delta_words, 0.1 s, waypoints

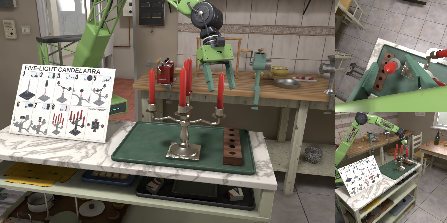R 179 252 922, 19 87 -45, -92 0 -40, 70. Base. Camera 511, 0 34 94, 100 -1 0

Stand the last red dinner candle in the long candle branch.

R left 10 up 30 away 20 tipaway 0 B500500500
